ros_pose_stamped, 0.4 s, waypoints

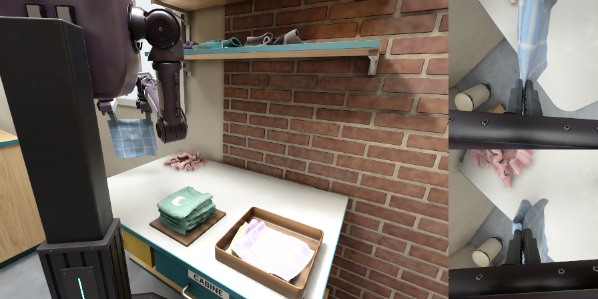R 485 -80 296, 30 3 -95, -95 -10 -30, 3. L 468 72 295, 32 -9 -94, -95 -10 -31, 3. Base. Camera -662 -310 530, 94 -12 -32, -12 -99 1
right_pose: {position: {x: 0.4846, y: -0.0804, z: 0.2961}, orientation: {x: -0.734, y: 0.662, z: -0.104, w: 0.114}}
right_gripper: {position: 0.0030}
left_pose: {position: {x: 0.4680, y: 0.0717, z: 0.2952}, orientation: {x: -0.728, y: 0.665, z: -0.148, w: 0.076}}
left_gripper: {position: 0.0031}
base: {forward: 0.0000, left: 0.0000, turn_left: 0.000}

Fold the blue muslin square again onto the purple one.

right_pose: {position: {x: 0.4893, y: -0.0757, z: 0.3048}, orientation: {x: -0.696, y: 0.697, z: -0.116, w: 0.127}}
right_gripper: {position: 0.0036}
left_pose: {position: {x: 0.4900, y: 0.0780, z: 0.3041}, orientation: {x: -0.690, y: 0.701, z: -0.158, w: 0.086}}
left_gripper: {position: 0.0034}
base: {forward: 0.0000, left: -0.0001, turn_left: 0.000}
